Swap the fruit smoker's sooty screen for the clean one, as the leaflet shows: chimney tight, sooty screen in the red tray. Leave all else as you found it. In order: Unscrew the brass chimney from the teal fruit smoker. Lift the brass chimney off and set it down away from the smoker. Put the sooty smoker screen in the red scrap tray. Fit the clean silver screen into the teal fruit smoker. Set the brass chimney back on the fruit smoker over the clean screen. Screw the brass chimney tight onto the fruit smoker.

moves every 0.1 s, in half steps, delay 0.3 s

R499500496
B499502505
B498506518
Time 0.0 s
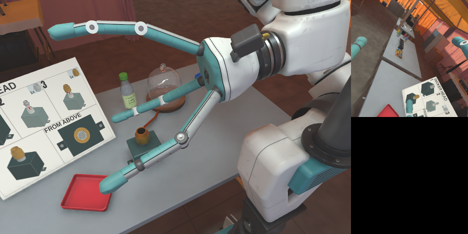C545 R474545299405516472470485594175t500404700i583548700m417548700e552543407

B495511536
B493516553
B491520564
R493500491 B491522569
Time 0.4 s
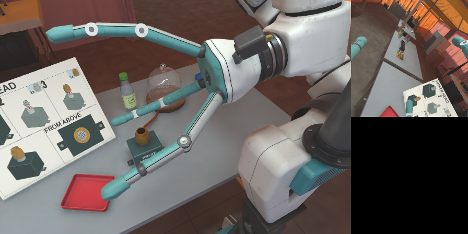C545 R474545294407516468465485593175t500404700i583548700m417548700e545543405

B491521567
B492518560
B493514547
B496508530
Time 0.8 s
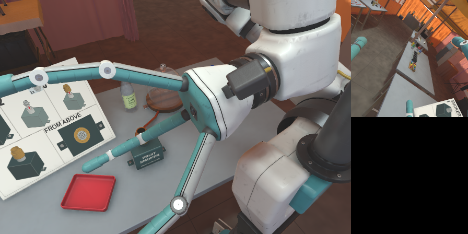C545 R471546270414516451449485585175t500404700i583548700m417548700e521543393

hold
hold
hold
hold
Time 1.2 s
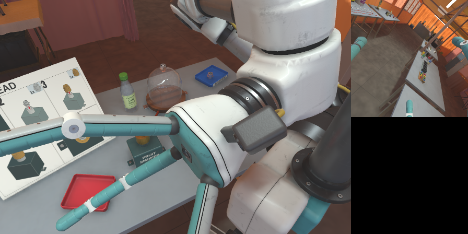C545 R472546258419516443441485579175t500404700i583548700m417548700e511543387

hold
hold
R496516524490510485500t500501500i499500500m501500500 B500500500
R495534552477522467500t500507500i494497500m506497500
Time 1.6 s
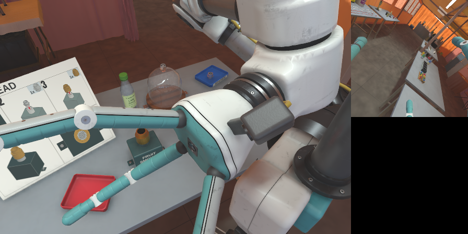C545 R473545260419516443441485579175t500404700i583548700m417548700e511543387

R493550582464544444500t500512500i490494500m510494500
R494554596454566425500t500511500i490494500m510494500
R492556598451586414500t500511500i491494500m509494500
R490558593453600413500t500511500i491495500m509494500e519426458
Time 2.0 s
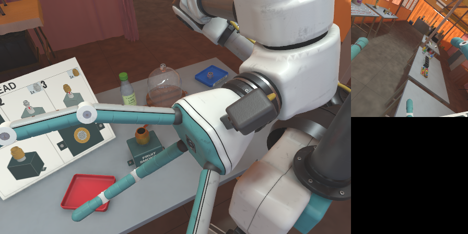C545 R472550267417522449448501586165t500411700i577545700m423545700e512545389

R488560595456612417500t500511500i491495500m509495500e548394461
R486558597460620425500t500511500i490495500m510495500e570378465
R485558601458626437500t500511500i490494500m510495500e574390468
R483558601459628447500t500511500i491494500m510495500e563414470
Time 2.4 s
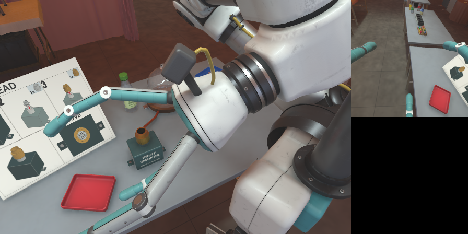C545 R470564288419558487515540590133t500427700i564537700m436536700e514536384

R479560604460628462500t500511500i491494500m510494500e554434480
R479562606459628472500t500511500i490494500m510494500e533466491
R481564609459628484500t500511500i490495500m510494500
R483566609459626492500t500511500i490495500m510494500
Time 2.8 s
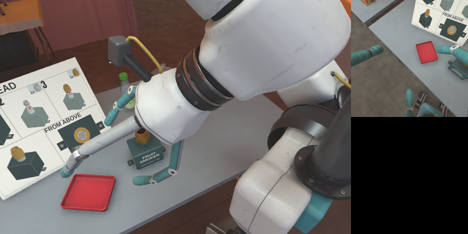C545 R469573305440578518573543554109t500440700i553530700m447531700e525521379

R482566611460626500500t500512500i490494500m510494500
R482568613461626506500t500510500i490494500m509494500
R484568613463626510500t500511498i486492498m514492498
R486568615462628514500t500502500i499499500m501499500
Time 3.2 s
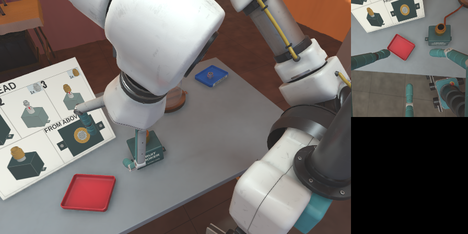C545 R468585324466588532589541483080t500455700i541524700m460523700e527521383

R486568617462630516500i501500500m500501500
R486568617460632516500i503502501m496502501
R486568615460636516500
R488572611460638514500
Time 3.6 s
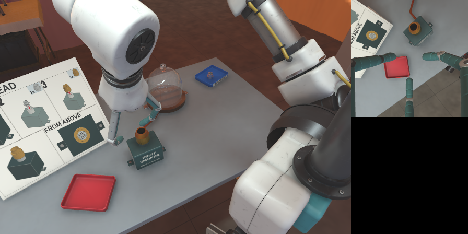C545 R467596343483594531551535421065t500461699i534519699m466519699e530528394

R489578603459640508500
R490584591459634504500e543566569
R493584566466612500500e532562556
R494576540474582497500
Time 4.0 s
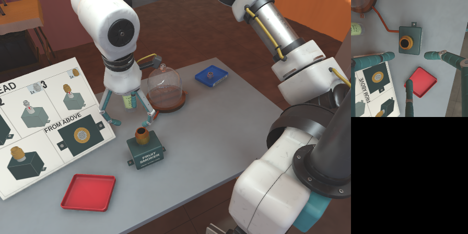C545 R465610363496599514469512406066t500460700i534520700m466519700e537537407

R499550514486548499500
hold
R498506496
hold
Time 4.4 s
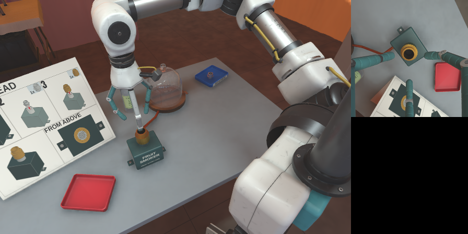C545 R465621369500600501432501427066t500460700i534520700m466519700e541546414

R500500496500500500500
hold
R502510498500508500500i501500500
R506530499500520500500
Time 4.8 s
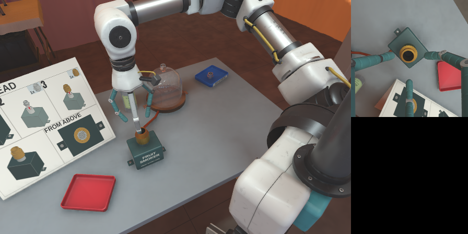C545 R465622369500600500429500429066t500460700i534520700m466519700e541547414

R508552499500526500500
R506564499500524500500
R504564498500516500500
R502560496
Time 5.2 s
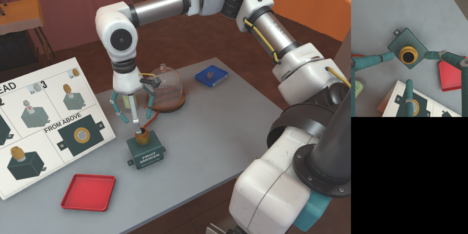C545 R465626369500600500424500435066t500460700i534520700m466519700e541548415

R500546496
R500528496
hold
hold
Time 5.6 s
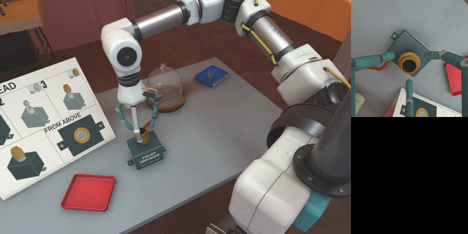C545 R466637369500600500420500441066t500460700i534520700m466519700e540552416

hold
hold
hold
hold
R498496496
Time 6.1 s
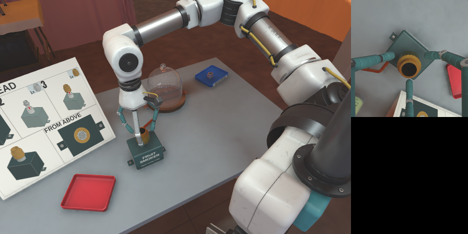C545 R466638369500600500420500441066t500460700i535520700m466519700e540553417

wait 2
R500510496t500502500i498499500m502499500
R500520496t500509498i489494498m511494498
R500522496t500502500i498499500m502499500
Rt500505500i496498500m504498500
Rt500503501i497498501m503499501
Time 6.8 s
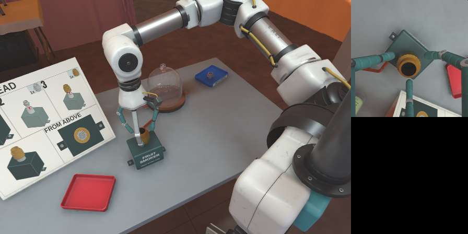C545 R466639369500600500420500441060t500463699i532518699m469518699e539554417

Ri496498500m504498500
Rt500505500i496498500m504498500
Rt500505500i496498500m504497500
Rt500505500
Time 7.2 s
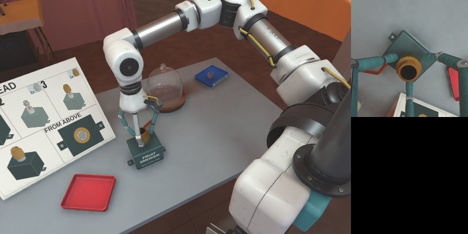C545 R466641369500600500420500441047t500469700i526515699m474515699e539554417

Rt500499500i496498500m499500500
Rt500508497i491495497m510494497
Rt500521493i476486491m526485491
Rt500533488i463478483m539478483
Rt500534488i461477482m541477481
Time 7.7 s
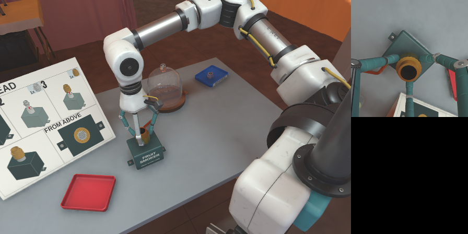C545 R466641369500600500420500441040t500473699i522513699m477513699e539554417

hold
Rm539476482
hold
Ri461478482
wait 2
R498498496500482500500
R498498496500466500500
R498498496500456500500
R498498498502458500500
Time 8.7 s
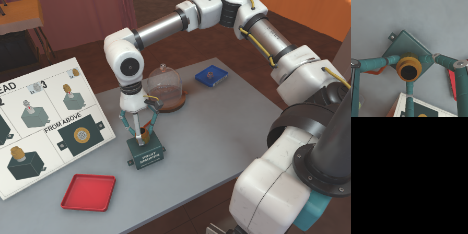C545 R466641369500600500420500439039t500473698i521513699m478513699e539555417

R496498498502468500500i466474482m543481482
R496498500502476500500
R496498500500482498500i467472483m544483482
R496498500500484498500
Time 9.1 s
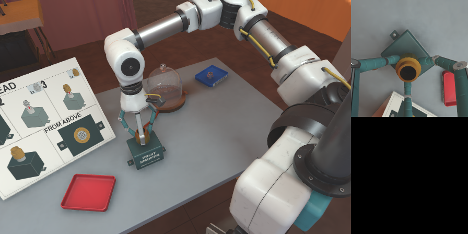C545 R466641369500600500434500425039t500473698i518515699m475510699e539556417

R496498500500482498500
R496498498502478500500
hold
Ri465473482
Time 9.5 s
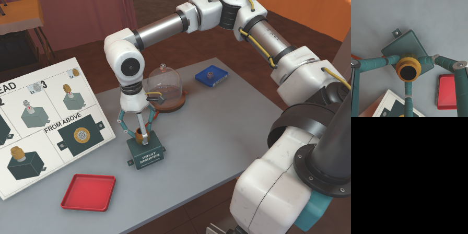C545 R466641369500600500442500419039t500473698i520513699m476512699e539557418

hold
hold
R498498498500462500500t500532489i464475482m540480482
R498498498500426500500t500531490i464477483m538480484
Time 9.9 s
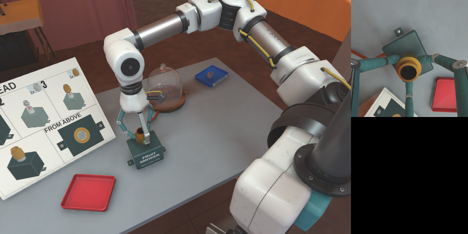C545 R466641369500600500448500415039t500473698i521512699m478513699e539557418

R498498498500390500500t500530491i465478484m536481485
R498498496502370500500t500529491m534480485e499520506
R498498496502360500500i465479484
R498498496502354500500t500528491i465480484m532480486
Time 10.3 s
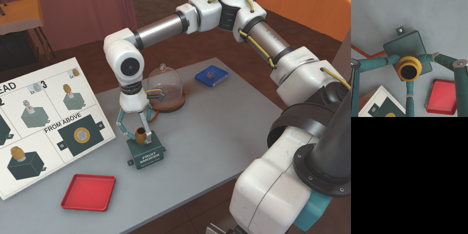C545 R466641369500600500468499405039t500473698i523511699m479514699e539559418

R498498496502354500500
R498498498500354500500
R498498496500354500500
R498498496500354500500t500527492i465480485m531479487e503518506
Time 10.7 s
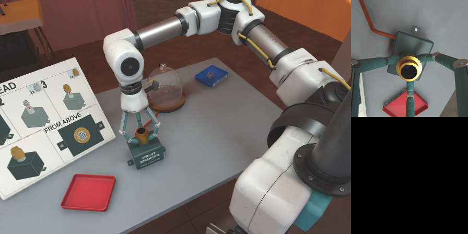C545 R466641369500600500543500410039t500473698i523511699m479514699e538562419

R498498496502354502500
R498498496502354502500
R498498496500352502500
R496498496500352500500
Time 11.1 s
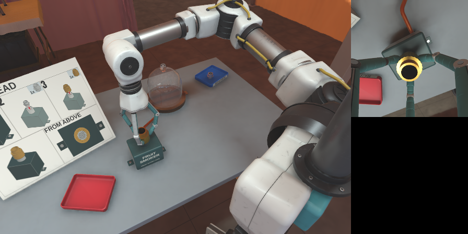C545 R466641369501600500595499468039t500474698i523512699m479514699e538565420

R496498496500352500500i465480485m531478486
R499500494500354500500
R499500494500354500500e502518504
R499498494500354500500
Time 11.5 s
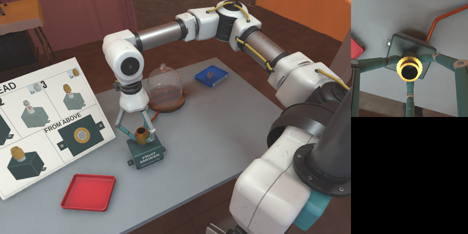C545 R466641369500600500589500546039t500474698i523513699m479514699e538569420

R499498494500354500500
R499500494498354500500
R500500496498352500500
R500498496498352500500e506512505
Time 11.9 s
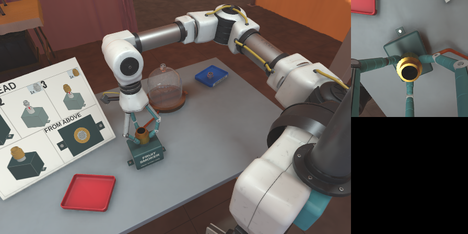C545 R466641369501600501528499596039t500474698i522513699m478514699e537571420

R500498496500352500500
R500500496500354500500
R500500496500356500500
R500500496498356500500t500519495i476483490m526485490
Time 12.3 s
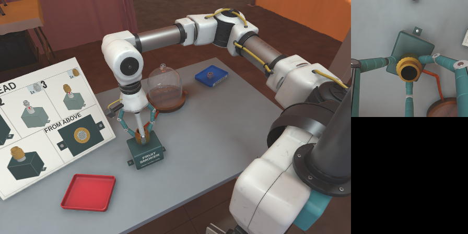C545 R466641369500600500449500586039t500474698i521514699m477513699e537573421

R500498496500354500500t500507499i492494498m509495498
R500500496500362500500t500499500i501500500m500501500
R500500496500398500500i501501500m499501500
Rt500499499i502501500m499501500
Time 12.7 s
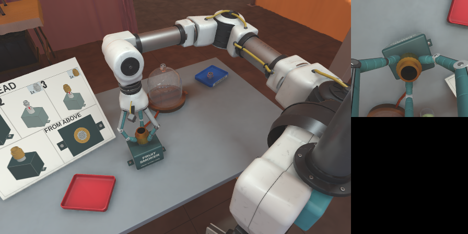C545 R466641369500600500403500523039t500473699i521513699m476513699e537575421

Rt500499500i502501500m499501500
Rt500495500i506503500m496504500
R498498498t500493500i507503500m495505500
Rt500494500
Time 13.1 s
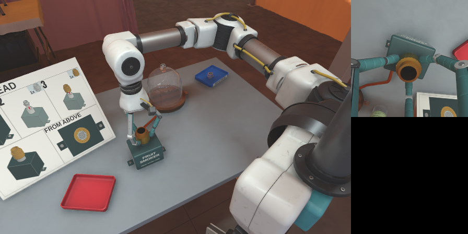C545 R466641369500600500405500470044t500471698i523515699m474513699e537576421

Rt500498501
R500498498500524500500m500500501
R500498498500568500500
R500498498500612500500e504486500
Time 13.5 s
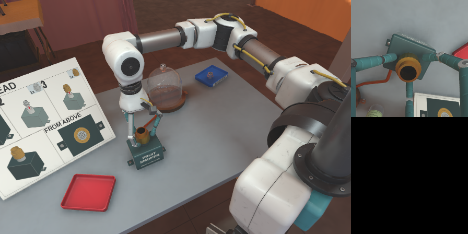C545 R466641369500600500405500469058t500464699i530518699m469518699e537577421

R500498498500638500500
R500498498500648500500i501500501
R500498496500650500500
R500498498500650500500
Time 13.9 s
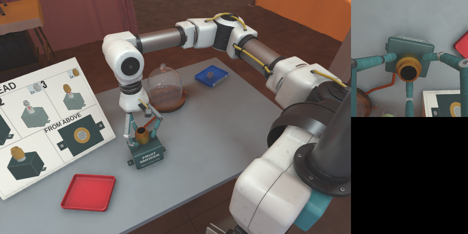C545 R466641369500600500400500507058t500465700i530518699m469518700e537575421

R500498498500650500500
R500498498500650500500e506484503
R500498498500652500500
R500498498500652500500
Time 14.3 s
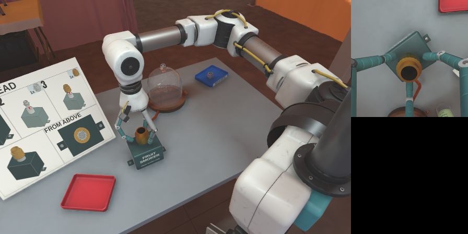C545 R466641369500600500438500578058t500465700i531518700m469518700e537573421

R500498496500652500500
R500498498500650500500
R500498496500650500500
R500498496500650500500e504482498
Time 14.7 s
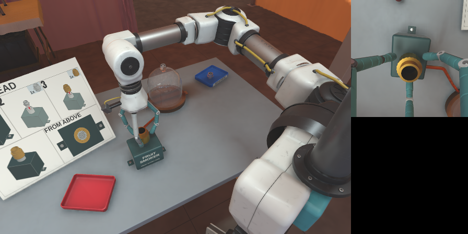C545 R466641369500600500517500599058t500465700i531518700m469518700e538571421

R500498496500650500500
R500498498500650500500
R500498498500650500500
R500498498500650500500
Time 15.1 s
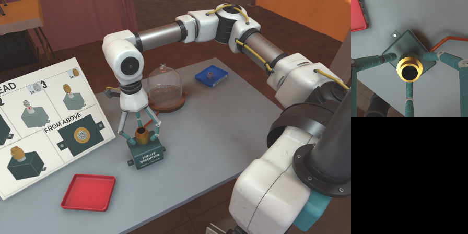C545 R466641369500600500584500554058t500465700i531518700m469518700e538568420

R500498498500652500500
R500498496500652500500e504478496
R500498498500652500500
R500498498500650500500
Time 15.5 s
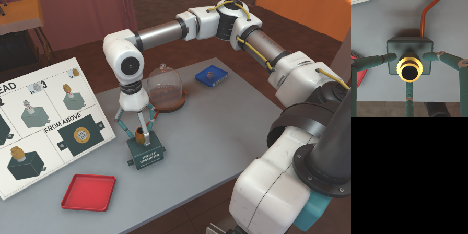C545 R466641370500600500596500474058t500465700i531518700m469518700e539565420

R500498498500650498500
R500500496500650498500
R500498498500650500500e503472492
R500498498500650500500t500505500i495497500m505497500
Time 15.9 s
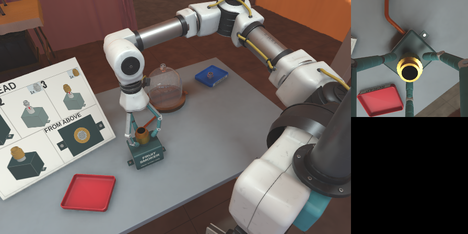C545 R466641370500600500545500411058t500465700i531518700m469518700e539562419

R500498498500650500500
R502498496500626500500t500505500i495497500m505497500
R500498496500582500500t500505500i495497500m505497500
Rt500505500i495497500m505497500
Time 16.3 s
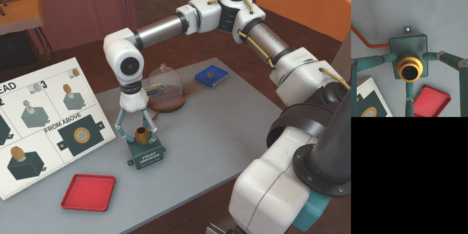C545 R466641370500600500454500411050t500468700i527516700m473516700e540557418

Rt500505500i499500500m501499500
R500498498500476500500t500504499i493497498m506496498
R500498498500430500500t500513496i481490494m518489494
R500498498500388500500t500522492i470483488m530482488
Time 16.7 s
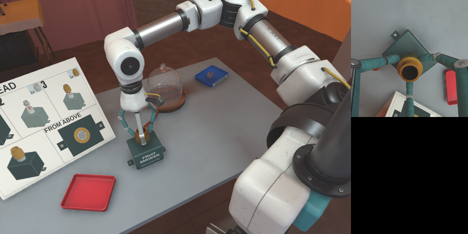C545 R466641370500600500426500432044t500472700i525514700m475515700e540555417

R500498498500362500500t500525491i468481486m534481486
R498498498500352500500t500524492i469481487
R500498496502350500500t500523493e497524506
R500498496502350500500
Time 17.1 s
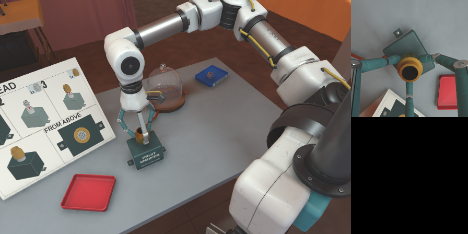C545 R466641370500600500466500406039t500475698i522514699m477514699e540558419

R500498496502350500500
R500498496500350500500
R500498496500348500500
R502498496500348500500e500518504
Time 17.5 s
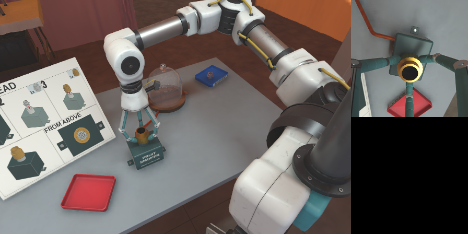C545 R466641370500600500537500407039t500475698i522513699m476513699e539562420

R502498496502348500500i470481488m534483487
R502498496502350500500
R502500496502350500500
R502500498500350500500
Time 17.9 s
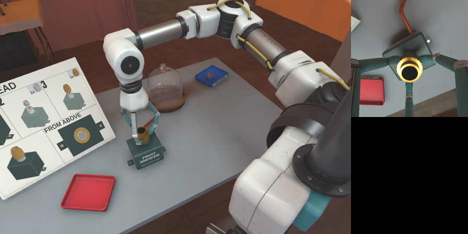C545 R466640370500600500597500476039t500475698i522513699m476513699e539565420

R502500498500350500500
R502498498500350500500
R502498498502348500500
R502500498502348500500e502514504
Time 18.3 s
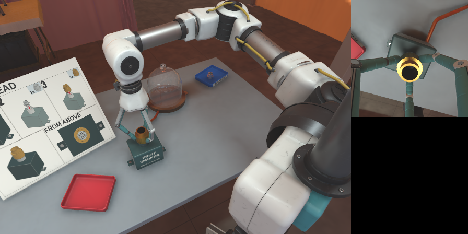C545 R466640369500600500589500546039t500475698i523513699m477513699e538569421

R502500500500348500500
R502500500500350500500
R500500500500350500500
R500500500500350500500
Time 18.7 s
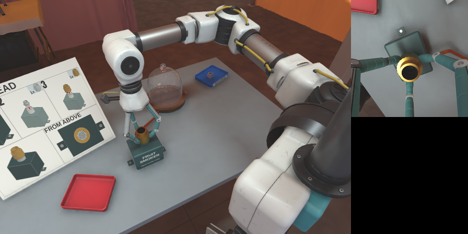C545 R466640369500600500525500597039t500475698i523512699m478514699e538571421

R500500500500350500500e502508502
R500500500500350500500
R500500500500350500500
R500500498502348500500t500512497i483491495m517491495
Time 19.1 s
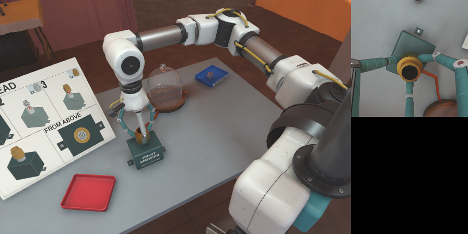C545 R466640369500600500436500577039t500475698i524512699m478514699e538574421

R500500498502348500500t500499500i499500500m500499500
R500500498502374500500i501500500m499500500
R500500498500418500500t500498500i501500500m499500500
Rt500498500i501500500m499501500
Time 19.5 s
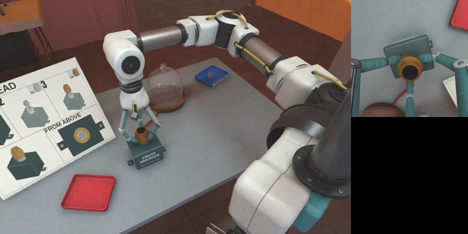C545 R466640370500600500401500515040t500475698i524513699m478514699e538575421

Rt500497500i502500500m498501500
Rt500493501i506503500m493504500
Ri506504500m494503500
Ri504503500
